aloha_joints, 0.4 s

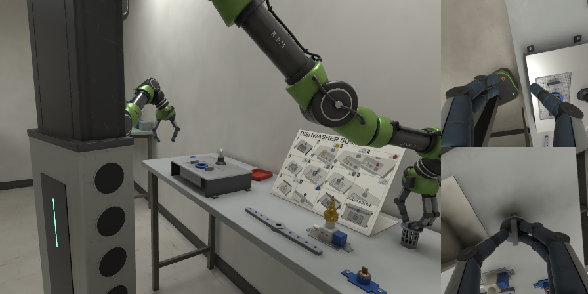R joints 49 37 43 38 -92 72, 510 -605 76, 0 0 -100, -55 -84 0, 19, tips 0 -19 146, 12 17 147, -12 17 147. L joints 31 -1 118 36 -96 126, 443 360 191, 0 0 -100, 83 -56 0, 50, tips 0 34 146, 12 -33 147, -12 -33 147. Torso joints 777. Base. Camera -403 -624 413, 77 60 -19, 62 -78 4
[0.537, -0.021, 2.062, 0.628, -1.676, 2.196, 0.40, 0.000, 0.034, 0.146, 0.012, -0.033, 0.147, -0.012, -0.033, 0.147, 0.850, 0.654, 0.750, 0.671, -1.611, 1.255, 0.15, 0.000, -0.019, 0.146, 0.012, 0.017, 0.147, -0.012, 0.017, 0.147, 0.777, 0.000, 0.000, 0.000]

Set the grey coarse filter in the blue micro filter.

[0.536, -0.021, 2.063, 0.628, -1.676, 2.196, 0.25, 0.000, 0.025, 0.144, 0.012, -0.026, 0.145, -0.012, -0.026, 0.145, 0.850, 0.655, 0.746, 0.670, -1.609, 1.254, 0.00, 0.000, -0.011, 0.146, 0.012, 0.009, 0.147, -0.012, 0.008, 0.147, 0.777, 0.000, 0.000, 0.000]
